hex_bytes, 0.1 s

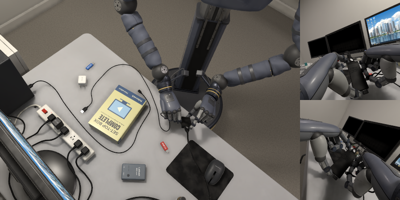R 185 982 432, 25 85 -47, 16 -51 -84, 0, tips 18 34 107, 19 54 108, 7 45 64, -10 43 56, -22 41 51. L 236 957 423, -60 61 -52, 4 67 74, 61, tips 15 5 124, 15 -97 125, 7 -45 63, -10 -43 56, -22 -42 51. Base. Camera 1028, 6 88 48, 100 -7 0

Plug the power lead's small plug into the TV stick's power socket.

8088147FB800800800FF280080080080080080080080080080080080080080080080080080080080080085F800800800800800800800800800800800800800800800800800800
